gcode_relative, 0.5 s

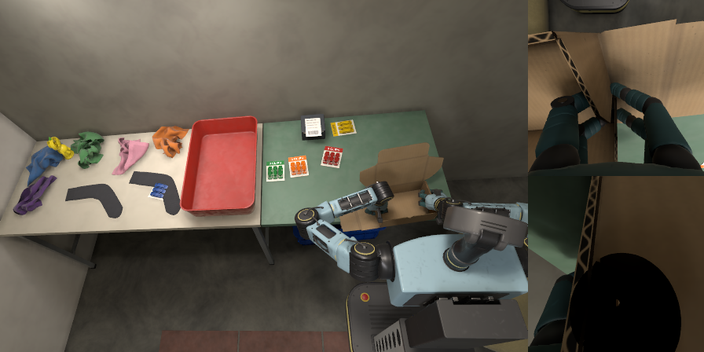R 459 -112 36, 67 7 -74, -11 99 0, 7, tips 19 -13 128, 19 10 129, -19 10 131, -19 -13 128. L 412 116 20, 13 0 -99, 2 100 0, 0, tips 21 -1 127, 19 -15 128, -19 -7 125, -19 7 124. Base. Camera -194 391 1390, 50 14 -85, 2 -99 -15

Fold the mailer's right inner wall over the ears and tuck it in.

T1 G91 G1 X0.0 Y0.5 Z-7.3 A0.1 B-0.6 C0.2 S0.0
T1 M100 (index) 0.0 -1.6 -0.9
T1 M100 (middle) 0.0 -2.3 -1.5
T2 G91 G1 X-0.1 Y0.3 Z0.0
